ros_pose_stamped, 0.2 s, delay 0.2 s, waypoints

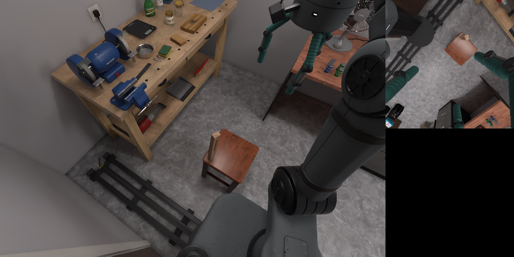R 438 207 1397, 0 0 -100, 6 100 0, 125. Base. Camera -4 205 1741, 42 28 -87, 55 -84 0
pose: {position: {x: 0.4376, y: 0.2071, z: 1.3966}, orientation: {x: -0.028, y: -1.000, z: 0.001, w: 0.001}}
gripper: {position: 0.1250}
base: {forward: 0.0000, left: 0.0000, turn_left: 0.000}

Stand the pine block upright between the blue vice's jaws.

pose: {position: {x: 0.4441, y: 0.2298, z: 1.3236}, orientation: {x: -0.158, y: -0.987, z: 0.000, w: -0.002}}
gripper: {position: 0.1178}
